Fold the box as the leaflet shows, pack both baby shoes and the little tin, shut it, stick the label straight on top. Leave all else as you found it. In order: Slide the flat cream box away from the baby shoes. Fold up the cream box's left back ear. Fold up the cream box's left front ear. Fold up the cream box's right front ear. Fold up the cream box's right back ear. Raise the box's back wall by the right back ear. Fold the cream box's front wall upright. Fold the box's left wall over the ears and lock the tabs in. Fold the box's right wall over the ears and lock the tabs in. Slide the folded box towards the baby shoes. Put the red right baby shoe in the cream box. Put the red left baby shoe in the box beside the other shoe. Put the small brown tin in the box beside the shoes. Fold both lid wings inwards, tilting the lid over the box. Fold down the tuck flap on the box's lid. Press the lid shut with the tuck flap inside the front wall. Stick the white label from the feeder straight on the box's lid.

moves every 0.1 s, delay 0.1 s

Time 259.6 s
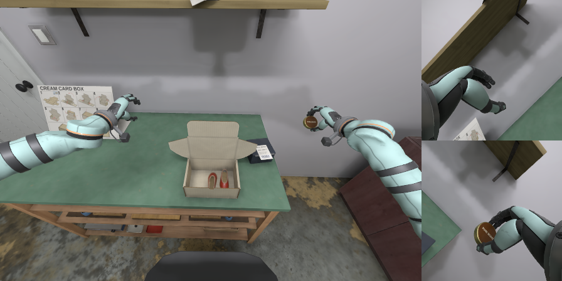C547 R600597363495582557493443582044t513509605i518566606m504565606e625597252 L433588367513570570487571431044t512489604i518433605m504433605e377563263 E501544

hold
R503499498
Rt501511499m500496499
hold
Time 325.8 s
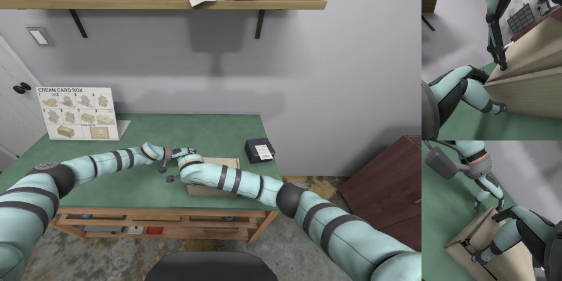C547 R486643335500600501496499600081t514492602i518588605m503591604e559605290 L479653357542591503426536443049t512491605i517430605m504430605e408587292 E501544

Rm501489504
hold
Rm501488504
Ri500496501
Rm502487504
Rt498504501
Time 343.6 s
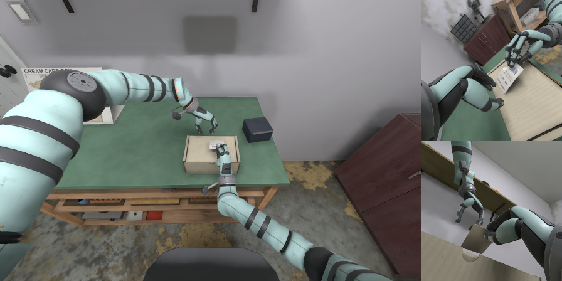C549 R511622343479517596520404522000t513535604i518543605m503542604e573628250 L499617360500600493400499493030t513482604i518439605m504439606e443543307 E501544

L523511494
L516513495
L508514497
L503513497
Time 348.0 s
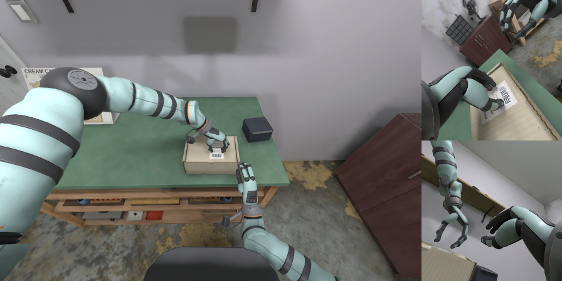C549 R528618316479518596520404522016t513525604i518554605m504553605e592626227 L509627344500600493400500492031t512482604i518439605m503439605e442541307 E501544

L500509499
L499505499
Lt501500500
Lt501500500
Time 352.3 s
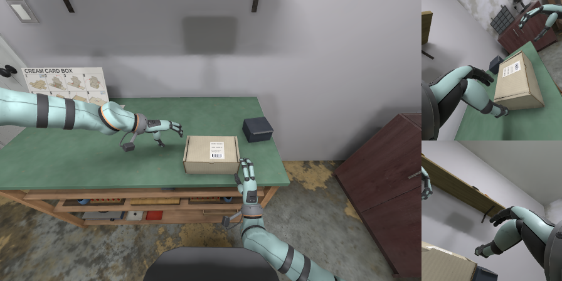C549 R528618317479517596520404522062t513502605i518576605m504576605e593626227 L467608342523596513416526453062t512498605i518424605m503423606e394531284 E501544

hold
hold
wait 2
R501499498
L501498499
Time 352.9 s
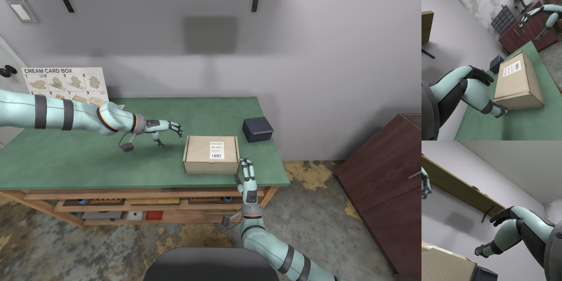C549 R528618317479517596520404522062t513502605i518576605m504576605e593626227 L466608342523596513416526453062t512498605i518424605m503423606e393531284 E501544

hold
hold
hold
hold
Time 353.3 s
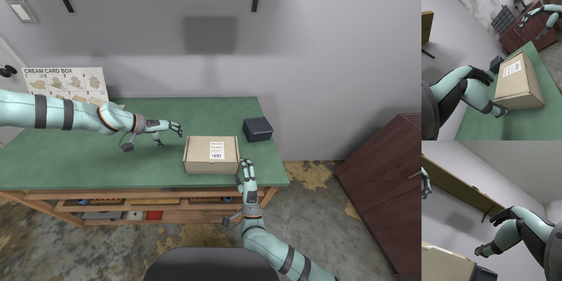C549 R528618316479518596520404522062t513502605i518576605m504576605e593626227 L466608342523596513416526453062t512498605i518424605m503423606e393531284 E501544

hold
hold
hold
hold
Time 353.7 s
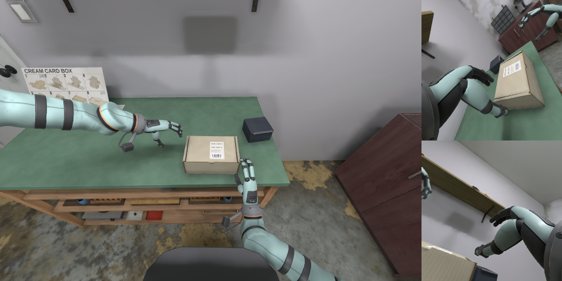C549 R528618316479518596520404522062t513502605i518576605m504576605e593626227 L466608342523596513416526453062t512498605i518424605m503423606e393531284 E501544

done
